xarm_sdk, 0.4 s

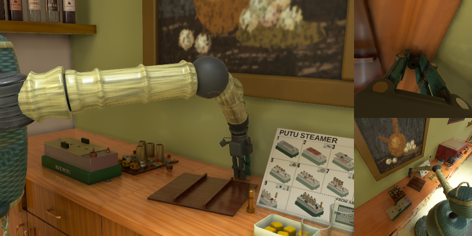R 962 -317 23, 20 1 -98, 98 2 20, 25. Base. Camera -324 -1175 536, 71 68 -19, 69 -72 1
arm.set_servo_cartesian([961.9, -316.5, 23.0, 168.7, -0.1, 91.3])
arm.set_gripper_position(190)
base.move(0.0, 0.0, 0.0)

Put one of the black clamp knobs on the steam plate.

arm.set_servo_cartesian([958.8, -315.1, 35.4, 168.3, 0.1, 91.3])
arm.set_gripper_position(130)
